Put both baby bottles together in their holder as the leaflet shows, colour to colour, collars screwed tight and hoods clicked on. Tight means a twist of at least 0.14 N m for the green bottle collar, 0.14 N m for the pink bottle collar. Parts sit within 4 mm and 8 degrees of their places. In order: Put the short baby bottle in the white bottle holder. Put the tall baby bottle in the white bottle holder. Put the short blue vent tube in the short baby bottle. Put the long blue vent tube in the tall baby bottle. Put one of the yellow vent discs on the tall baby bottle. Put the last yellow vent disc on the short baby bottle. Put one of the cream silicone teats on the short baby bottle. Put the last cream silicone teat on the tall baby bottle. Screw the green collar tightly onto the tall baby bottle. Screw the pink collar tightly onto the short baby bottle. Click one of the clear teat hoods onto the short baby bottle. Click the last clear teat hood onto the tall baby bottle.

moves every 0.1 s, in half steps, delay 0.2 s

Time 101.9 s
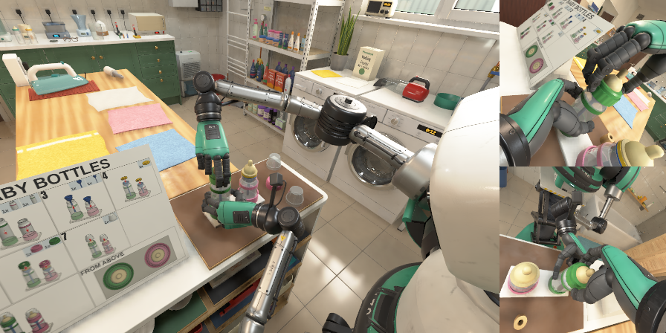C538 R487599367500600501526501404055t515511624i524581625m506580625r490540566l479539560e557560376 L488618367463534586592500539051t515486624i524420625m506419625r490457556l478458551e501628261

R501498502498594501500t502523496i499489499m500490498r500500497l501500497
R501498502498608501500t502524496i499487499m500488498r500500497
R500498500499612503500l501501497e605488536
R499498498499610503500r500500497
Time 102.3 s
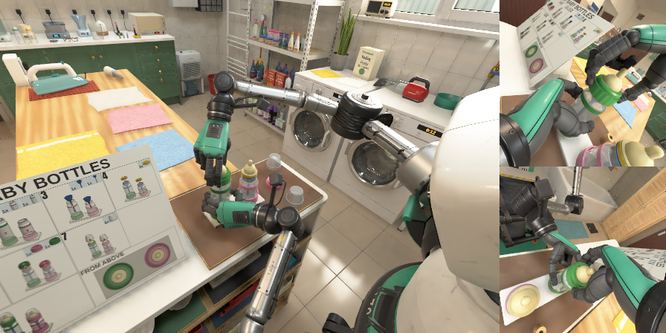C538 R487600368501600501472501404051t515514624i524581625m506580625r491540563l479539557e569559383 L488618367463534587592500539051t515486624i524420625m506419625r490457556l478458551e501628261

R499498498499608503500r499500497l500500498
R497498499497604503500l500500498e561466505
R497496499497598503500r500501497l500500498
R499496498499594503500 Lt501477496m501513497
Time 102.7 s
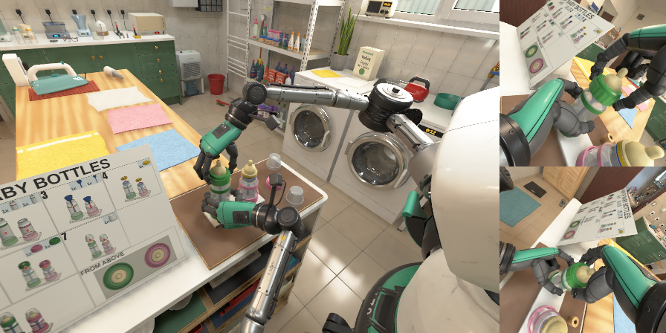C538 R487600368501600501412501452051t515514624i524580626m506579625r490540559l479540554e588556388 L488618367463534587592500539051t515486625i524420625m506419625r490457556l478458551e501628261

R499500498499594503500l500501499e502454487
R497498499499596503500
R496498501500602500500t504525495r499501499l500501499
R496498501500608500500e435456471
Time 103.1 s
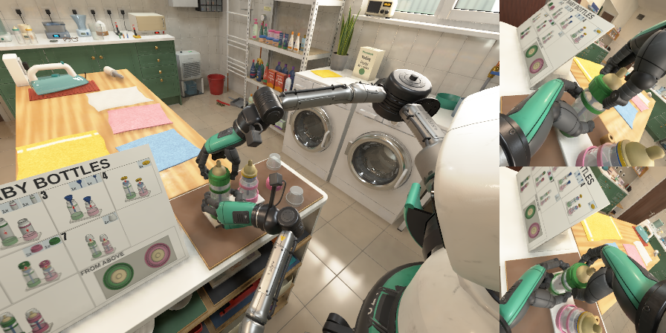C538 R487600368500600500402500519051t514514624i524579626m506579625r491541557l479540552e594547387 L488618367463534586592500539051t516486625i524420625m507419625r490457556l478458551e501627261

R496498501501596502500
R498498501503576501500r500502499l500501499
R499498503502548499500t508525496
hold
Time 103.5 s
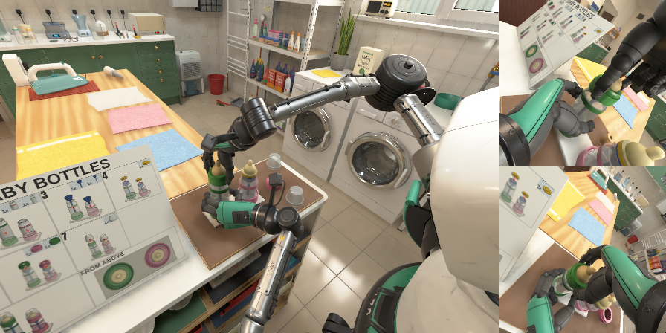C538 R487600368499600500437500578051t512514624i524579626m506579625r490542556l478541551e583539382 L488618367464534587592500539051t516486625i524420625m507419625r490457556l478458551e501628261

hold
hold
R500498500500520500500e481490487
R500498500500542500500
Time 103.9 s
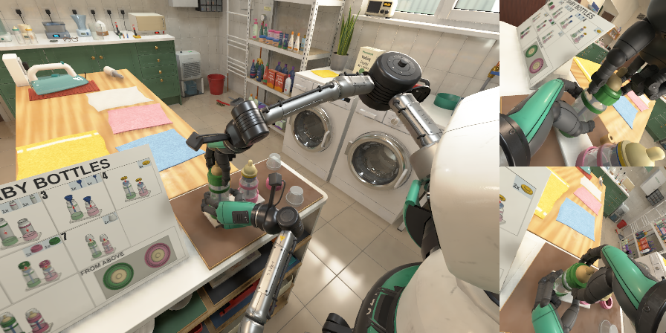C538 R487600368500600500449500586051t515513624i524579626m506579625r490543556l478542551e579538380 L488618367463534586592500539051t516486625i524420625m507419625r490457556l478458551e501628261

R498498501502564499500
R498500501499580498500t509525496i498489498e433492464
R500500500499588498500t512525496m499489497
R503500501499590498500t515525496
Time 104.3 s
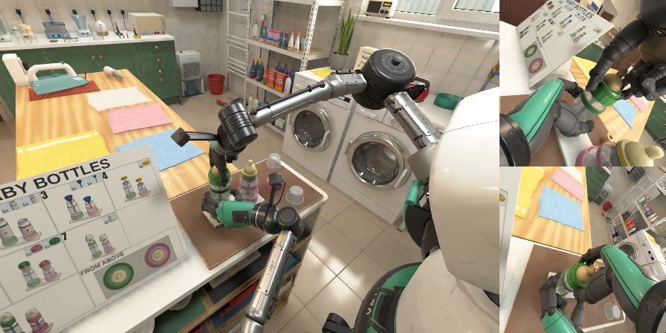C538 R487600368499600500479500598050t509514624i525578626m507579625r490543556l478542551e573536377 L488618368464534587592500538051t515485624i524420626m507419626r490457556l478458551e500628261

R504500499499590498500e435506457
R503502501501588497500e441498450
R501502504501576497500t515526496i497492499 Lm498513495
R501500502501558497500
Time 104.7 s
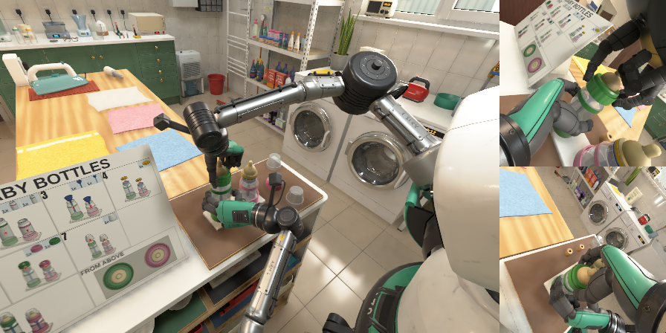C538 R487600368499600499540501592050t510513624i525577625m506579625r490543556l478542551e560536369 L488618368465534587593500538045t514482624i524423625m508421626r490457556l478458551e500627261

R503500501499534498500t512527495i498494499
R504500499499514498500t501524495i499492499m500484497 Lt504479496i499507499m499511497
Rt494519495i500492498m500483496
Rt493519495i500493499
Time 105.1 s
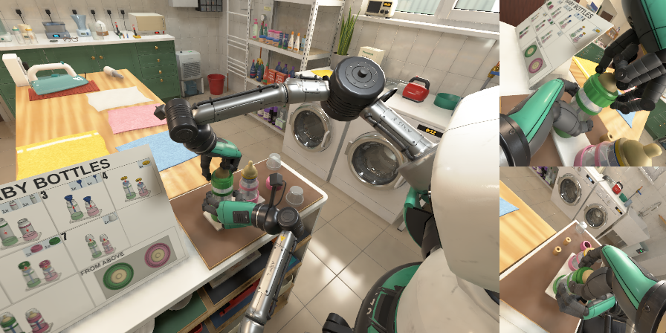C538 R487600368499600501568500573037t526522624i522572625m505578625r490543555l478542551e552538364 L488618368464534587592500538045t514483624i524425625m506422624r490457556l478458551e501628261

Rt495515497i500495499m500488497 Lt503484498i499505500m499508498
Rt498506499i500499500m500496499 Lt501495500i500502500m500503500
Rt501500500i499502500m500501500 Lt500501500i500499500m500499500
Rt501500500i499503500m500502500 Lt500501500m500499500
Rt500499500i499503500m500502500 Lt500501500i500498500m500498500
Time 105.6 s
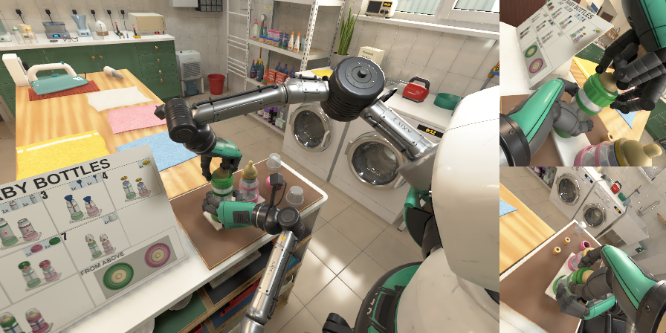C538 R487600368499600501568500573038t525521624i523570625m506577625r490543555l478542551e552538363 L488618368463534587592501539046t514484624i523424625m507421625r490457556l478458551e501628261

Rt499498500i500503500m500502500 Lt500501500i500497500m500498500
Rt497494500i500507500m500505500r500499501l500499501 Lt500505500i500493500m500495500r500501502l500501501
Rt493486500i501513500m500510500r500499502l501497503 Lt501509500i500491500m500493500l500500503
Rt491486500r500498506l500499504 Lt501507500m500495500r500502506l500501504
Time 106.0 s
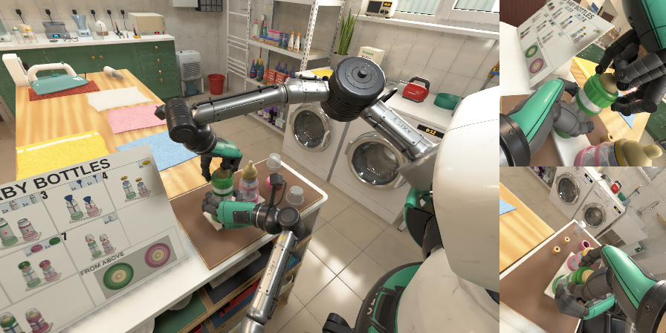C538 R487600368500600501568500573043t526519624i522574625m506580625r490543555l478542551e552538363 L488618367463534586592500539051t514487625i524422625m507419625r490457556l478458551e501628261

Rt493492500i501507500m500503500r500499504l500499503 Lt501503500r500501504l501503504
Rt496498500r500499507l501499505 Lr500502504l501502504
Rt498501500r500499505l501499504 Lr500501503l501501503
Rr500499503l501500504 L501500497r500501503
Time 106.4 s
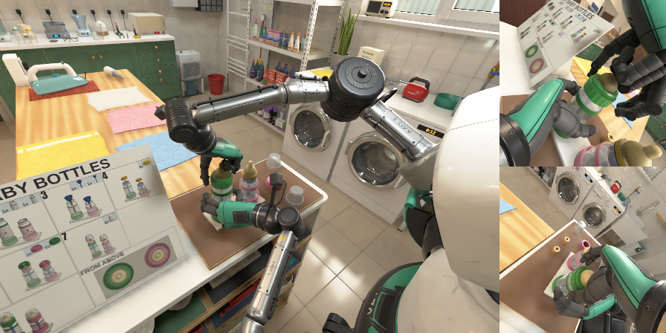C538 R488600368500600501568500573068t518505624i523586625m506589625r490541560l478540554e552538363 L488618367463534586592500539066t515494625i524413625m507413625r490459561l478460555e501628261

R504498494r500500502 L508500491l500500502
R509498489t499500500r500500501l500500501 L512500485r500500502
R510498486 L511498488
R510500486 L504498494r500499501
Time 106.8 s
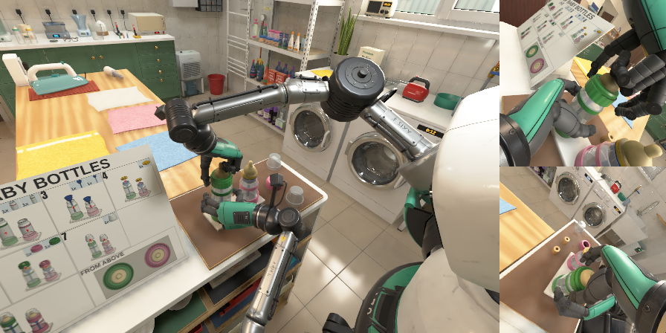C538 R488600368500600501568500573067t516506624i524587625m506588625r490540565l479539559e552538364 L489618367463534587592500539066t515494625i524413625m507413625r490461564l479461559e501628261

hold
R504500499
hold
hold
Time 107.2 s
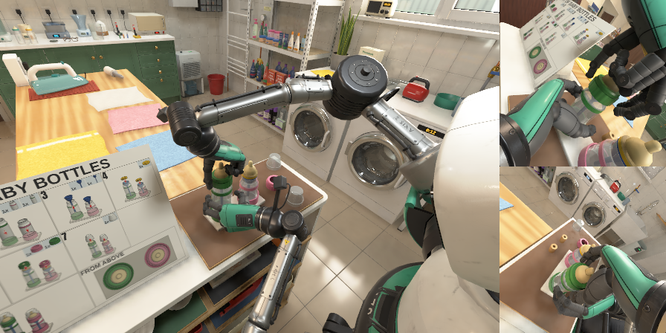C538 R490600365500600501568500573067t515506624i524587625m506588625r490540566l479539559e553537364 L490618365463534587592500539066t515494625i524413625m507413625r490460566l478461560e501628260

hold
R498500501t500505500i500494500m500495500 L498498501t500496500i500505500m500505501
R496500501 L496500501
R496500501t500505500i500494500m500495500 L496500501t500496500i500505500m500505500
Rt500505500i500495500m501495500 Lt500496500i500505500m500505500
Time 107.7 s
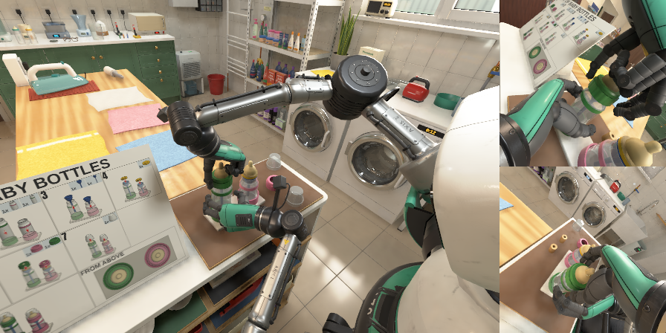C538 R489600366500600501568500573062t515508624i524584625m506585625r490540566l479539559e553538364 L490618365463534587592500539061t515492625i524416625m507416625r490460566l478461560e501628260

Ri500495500m501495500 Lt500496500i500505500m500502500
Rt500499500i500500501m500495500 Lt500496500i500499500m499500500
Rt500503500i500498500m500499500 Lt500496500i500502500m500503499
R500498500500502500500t501513499i500494500m500496499r500500498l500500498 Lt501488499i499507499m500508498r500500498l501500498
R500498500500514500500t501522497i499490499m500492498r500500497l501500497 Lt501480497i499513499m500512497r500500497
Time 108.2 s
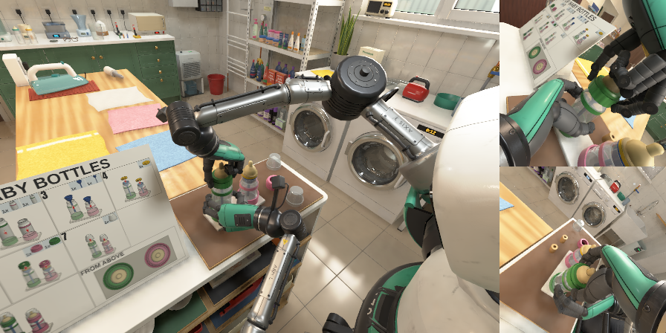C538 R489600366500600501568500573055t515510624i524580626m506579625r490540566l479539559e553538364 L489618365463534586592500539055t515488625i524419625m506418626r490460566l478461560e501628260

R500500500500528500500t502524496i499488498m500489497r500500497e485504488 Lt501478496m499512497r500500497l501499497
R500500500500536500500t503524496i499486498m499487497r500500497l501501497 Lt502477496i499513498m499513497r500500497
R500498500498534501500r500500497e485506488 Lm499514497r500500497l501500498
R502500499498522501500t507524496i498487498r500500497l500500498 Li499513498r500500497l500500498
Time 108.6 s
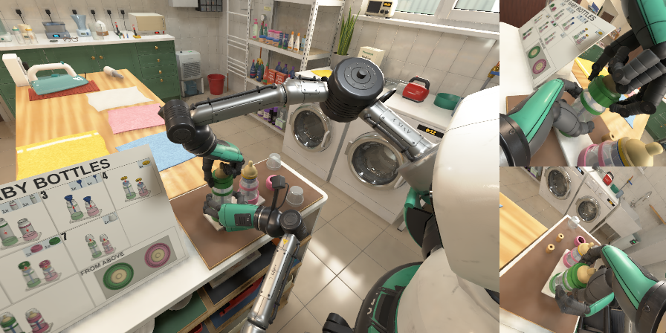C538 R489600366500600501577500563051t512514624i524579625m507579625r490540563l479539557e552538363 L489618365464534587592500539051t515486624i524420626m506420625r490460563l479460557e501628260

Rt509524496r500500497l500500498 Lr500500497l500500498
hold
R500498500500502500500t511525496r500501497l500501498 Lr500499497l500499498
hold
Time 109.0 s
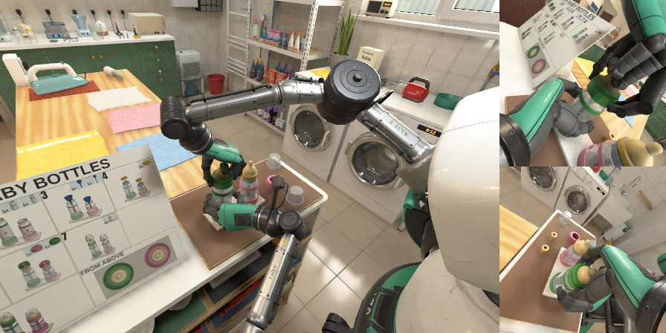C538 R489600366500600500585500553050t510514624i525578625m506579625r490540559l479540554e550539361 L489618366464534587592500538050t514486624i524421625m506420625r490460559l479460554e501629260

hold
R500500500500516500500t511525496r499501499l500501499 Lr500499499l500499498
R500500500500526500500
R500500500500522500500e493502492
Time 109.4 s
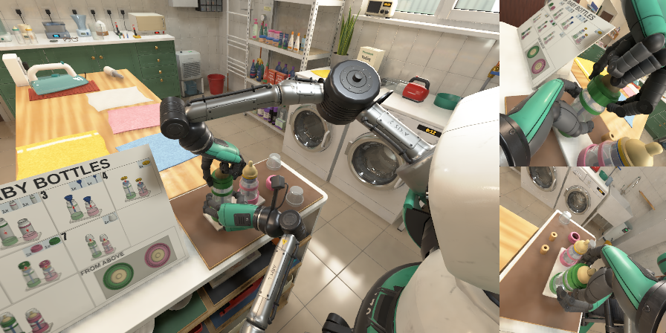C538 R489600366500600500585500553051t511513624i524578625m506579625r490541557l479541552e550539361 L489618366464534587593500538050t514486624i524421625m506420625r490459557l478459552e501629260

Rt513525495r500502499 Lr499498499
hold
Rt514525495i497487498
Rt511519498i498490499m499490498 Lt503484498i499509499m500511498
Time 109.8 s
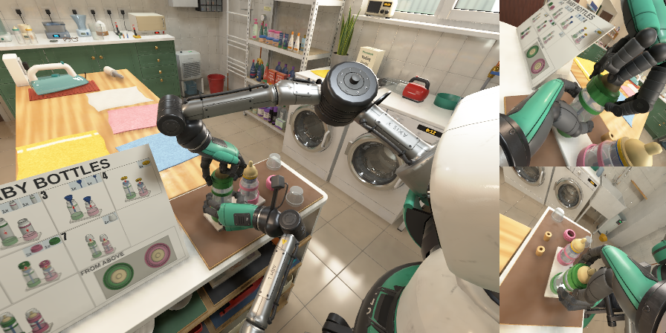C538 R489600366500600500590500543050t510514624i525578625m506579625r490543556l478542551e548540360 L489618366465534587593500538049t514485624i524421625m506420626r490457556l478458551e501628260

R500498500t504506500i499497500m500497500 Lt501495500i500503500m500504500
Rt500499500i500501500m500501500r500499500 Lt500501500i500499500m500499500r500501500
Rt500499500i500501500m500501500 Lt500501500i500499500
Rt501499500i500502500m500502500 Lt500502500i500498500m500498499
Rt501498500i500502500m500502500 Lt500502500i500498500m500498500
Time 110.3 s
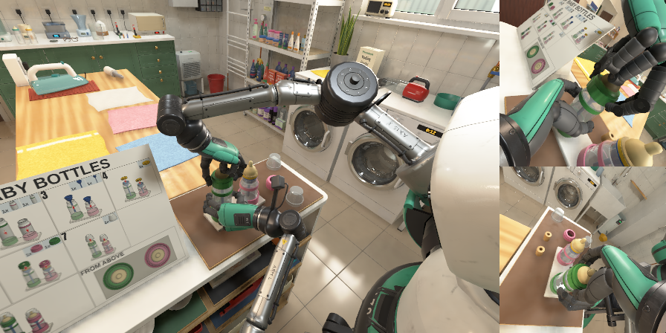C538 R489600366500600500590500543053t510512624i524579625m507580626r490543556l478542551e548540360 L489618366464534587593500538052t514486624i524420626m507419626r490457556l478458551e501629260

Rt501495500i500506500m500505500r500500501l500499501 Lt500505500i500495500m500495500r500500501l500501501
Rt503494500i500508500m500507500r500499502l501498503 Lt500508500i500492500m500493500r500500504
Rt503496500m500505500r500498506l501498505 Lt501506500m500495499r500501504l501502505
Rt503498500r500499504l500500504 Lr500502507l501501504
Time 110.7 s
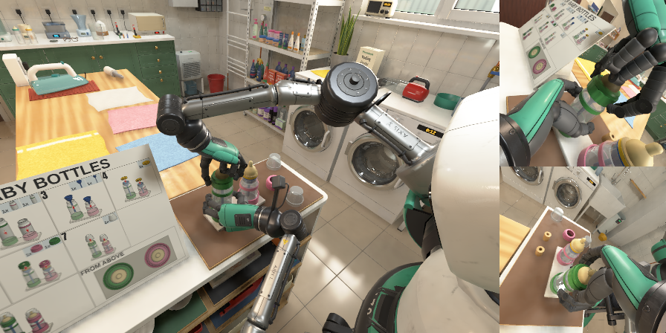C538 R489600366500600500591500542059t510509624i524582626m506584626r490542556l478541551e548540360 L489618365463534587592500539058t514489624i524417626m507415626r490458556l478458551e501629260

R500496500500498500500t502500500l500500502 L501498497i499499500r500501505l501502504
R500478500500492500500r500500502l500500502 L508498480r500499503l501501503e492502490
R502452499500482500500e513466489 L515500463r500500502
R502420499500460500500r500500502e527444487 L521500449r500500502l500500502
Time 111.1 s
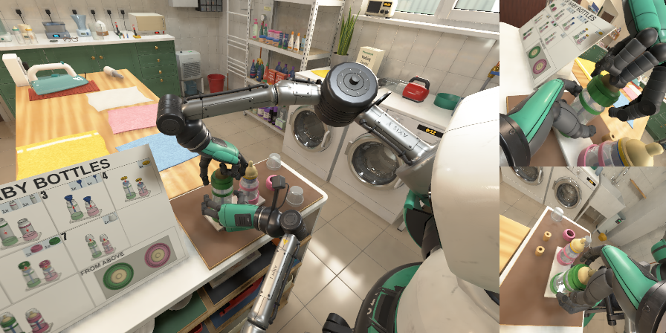C538 R489600366500600500591500542068t514505624i524588625m506588626r490541561l478540556e548540360 L489618365463534587592500539069t515495624i524411626m507411625r490460563l479461556e501629260

R507402502501436502500i499500500r500500502l500500502e544436498 L525498443
R522420516501418502500r500500502e575434517 L533500447r500500501l500500501
R541462535502410499500r500500502e599440532 L539504459500498500500l500500501
R558512552502414499500l501500501 L544506493500496500500
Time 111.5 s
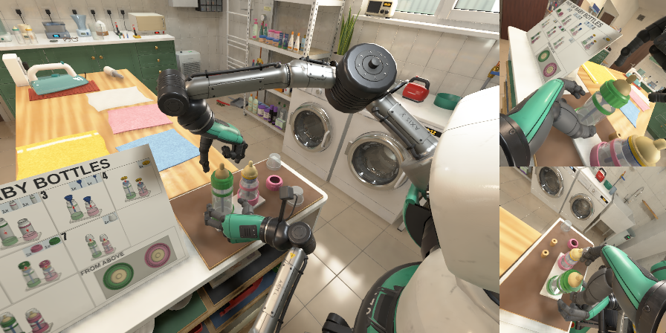C538 R489585366500600500576500565068t514505624i524588625m506588626r490541564l478539558e554530359 L493618356464534587592500539070t515495624i523411626m507410625r490459566l479461559e499630254

R567548560500422500500 L547508526500496500500e545506533
R572568562500426500500 L547512545500494500500
R571568560502426499500e631556576 L546510548e536492555
R572570556502428499500e636586572 L545508546500496500500e515476563
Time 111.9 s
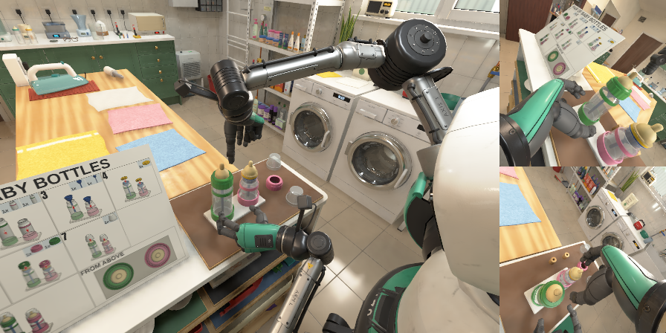C538 R500585376500600500524500597068t514505624i523589625m506588626r490541565l479539560e577523370 L502619353462534586591500541070t515495624i523411626m507410625r490459566l478461559e504633254

R570570557500428500500e645608559 L545508544e505466566
R571570560500428500500e649622536 L542508543499496498500e510466560
R573572560503430501500e645630510 L535506535e519476544
R567578555503430501500e631620487 L520502521
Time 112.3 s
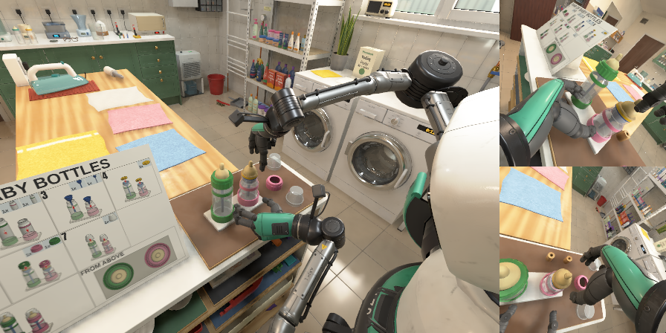C538 R515600388500600499470501595068t514505624i523589625m506588626r490541566l479539560e605539384 L511621363459534585590500544070t515495624i523411626m507410625r490459566l478461559e509629267

R558580548502434499500e605594473 L506500506500500500500
R539572533502450499500
R518556517500466500500
R506532506500484500500
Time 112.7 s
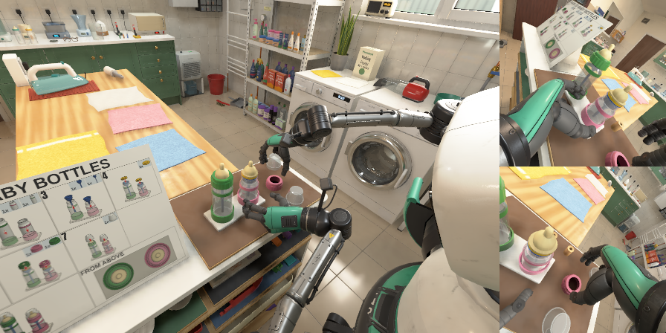C538 R528616399500600500427500569068t514505624i523589625m506588626r490541566l479539560e632563383 L516622368458534584589500545070t515495624i523411626m507410625r490459566l478461559e512626273

hold
R502502499500500500500
hold
hold
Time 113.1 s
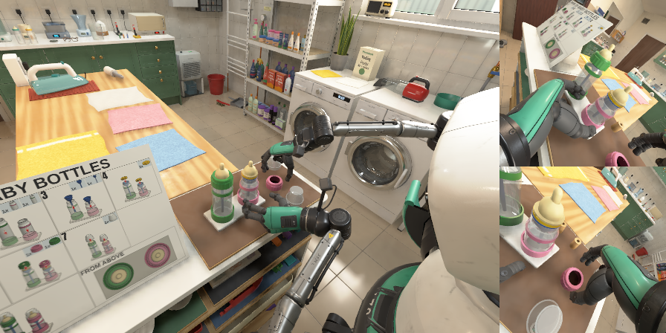C538 R531624401500600500417500556068t514505624i523589625m506588626r490541566l479539560e636567381 L516622368458534584589500545070t515495624i523411626m507410625r490459566l478461559e512626273

hold
R500498500
hold
R498498501
R498498501
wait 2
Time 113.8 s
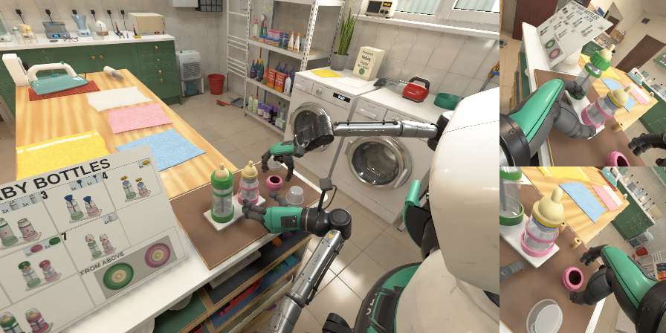C538 R531624401500600500417500556068t514505624i523589625m506588626r490541566l479539560e636567381 L516622368458534584589500545070t515495624i523411626m507410625r490459566l478461559e512626273

R499520503
R497540505
R499550503
R501546502 L500500500
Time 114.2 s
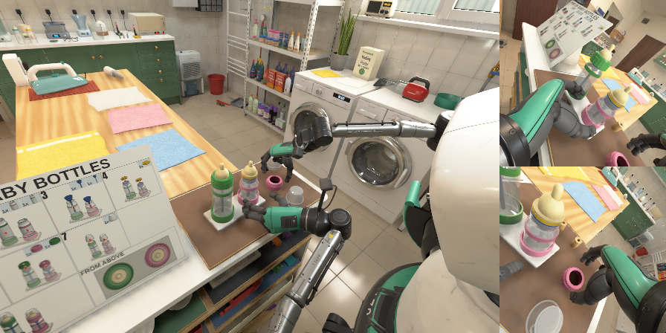C538 R531627402500600500417501556068t514505624i523589625m506588626r490541566l479539560e636567381 L516622368458534584589500545070t515495624i523411626m507410625r490459566l478461559e512626273

R500528500
hold
hold
hold
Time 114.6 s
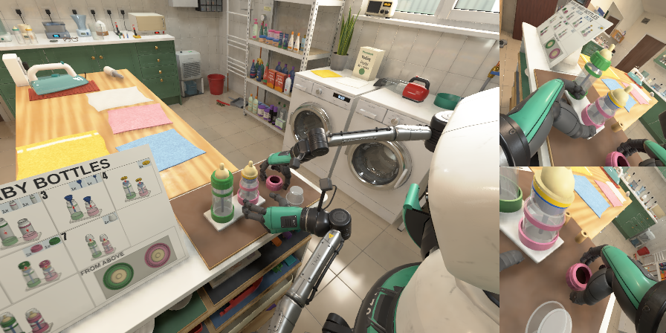C538 R530634402500600500417501556068t514505624i523589625m506588626r490541566l479539560e634568382 L516622368458534584589500545070t515495624i523411626m507410625r490459566l478461559e512626273

Rt501506500i500495500m500495500
hold
Rt500506500i500495500m500495500
Rt500505500i500495500m500495500
Rt500504500i500495500m500495500
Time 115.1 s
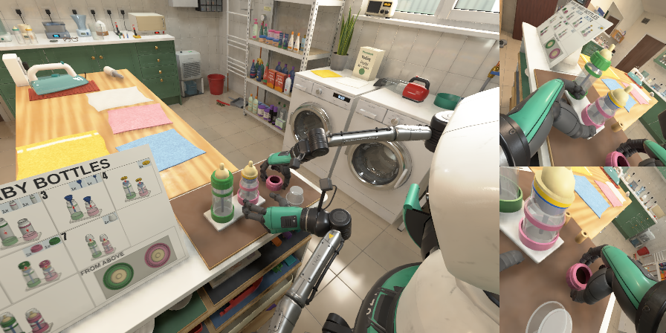C538 R530634402500600500417500556059t515510624i523584625m506584626r490541566l479539560e634568382 L516622368458534584589500545070t515495624i523411626m507410625r490459566l478461559e512626273

Rt500499500i500495500m500495500
R500490500500496500500t500504500i500499500m500498499
R500472500500488500500t501514499i500496500m500495499r500500498l500500498
R500450500500470500500t502524497i500492499m500492498r500500497
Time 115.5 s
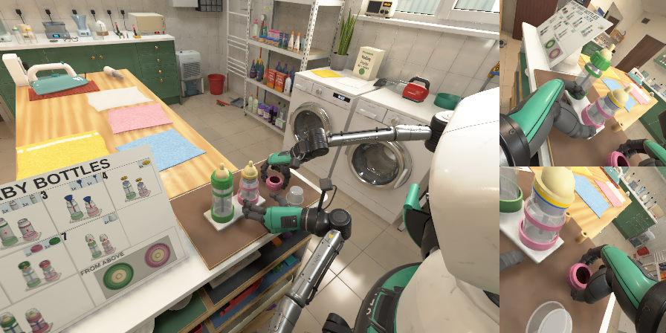C538 R530634402500600500417501556054t515511624i523580626m506580626r490541566l479539560e634568382 L516622368458534584589500545070t515495624i523411626m507410625r490459566l478461559e512626273

R500432500500442500500t501524496i499490499m500490498l501500497
R503422501500422500500t501524496i499487498m499487497r500500497
R501416502500412500500r500500497l501500498
R498416501500410500500l500500498
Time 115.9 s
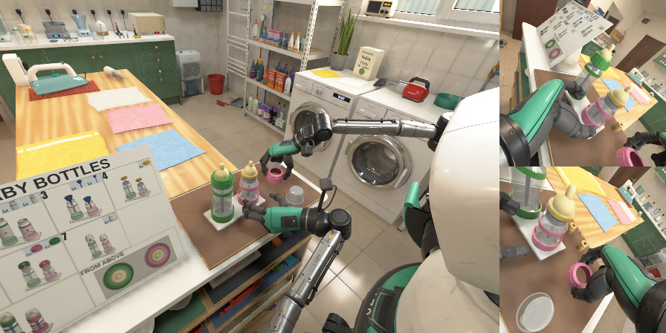C538 R530623402501600499404501529051t515514624i524580626m507580625r490541563l479539557e636568381 L516622368458534584589500545070t515495624i523411626m507410625r490459566l478461559e512626273

R497414499500410500500r500500497l500500498
R497416497500410500500
R496418495498410501500r500501497l500501498
R490428491498410501500
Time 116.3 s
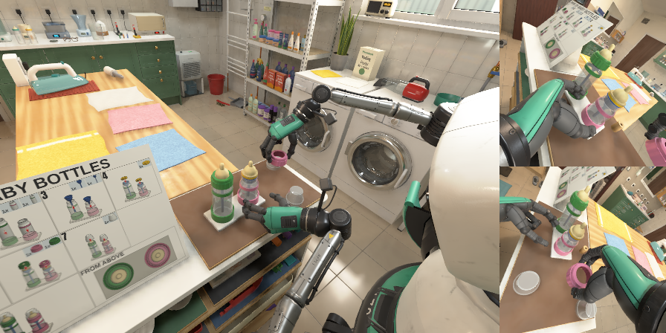C538 R530605402500600500406501466051t515514624i524579625m506580625r490540559l479539554e631563383 L516622368458534584589500545070t515495624i523411626m507410625r490459566l478461559e512626273

R482442483500410500500
R469458472501410497500m500488497r499501499l500501498
R458472464501410497500e386466505
R449486454501410497500
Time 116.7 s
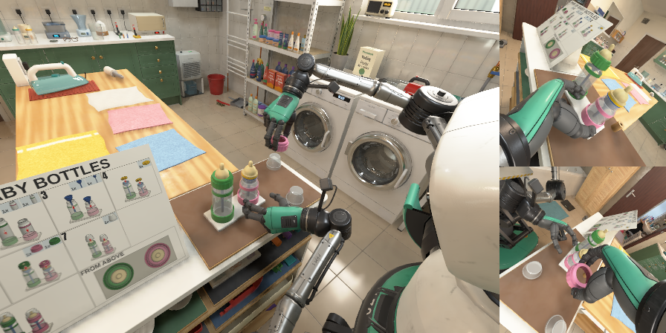C538 R528591400499600500446499416051t515514624i524579625m506580625r490541557l479540553e615556388 L516622368458534584589500545070t515495624i523411626m507410625r490459566l478461559e512626273

R442496448501410497500r500501499l500501499
R439502445501410497500
R442508446500412500500e382490470
R450514453500424500500e404474461
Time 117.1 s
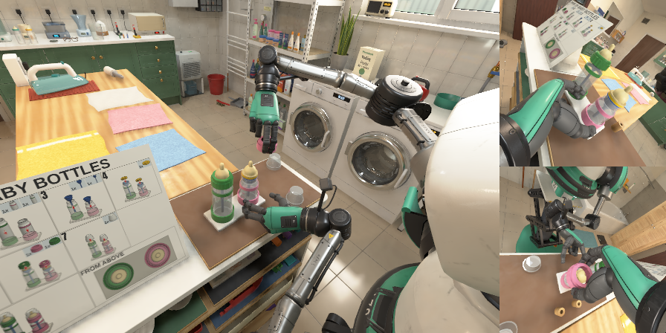C538 R517589391500600500508500400051t515514624i524579625m506580625r490542556l478542551e591551388 L516622368458534584589500545070t515495624i523411626m507410625r490459566l478461559e512626273

R466516467502442499500e434466461
R483514482502464499500e461474473
R494508496500484500500e485486486
Re495498497
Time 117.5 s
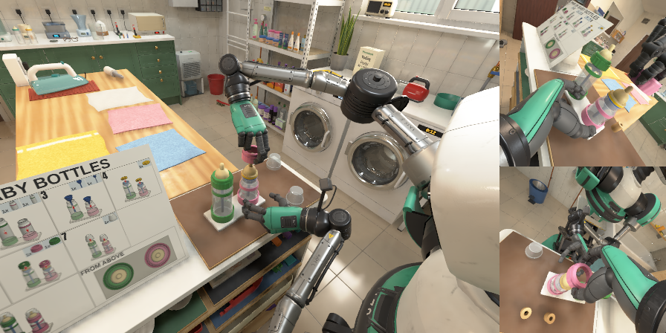C538 R508592382500600500555499417051t515514624i524579625m506580625r490543556l478542551e571547381 L516622367458534584589500545070t515495624i523411626m507410625r490459566l478461559e512626273

hold
hold
hold
hold
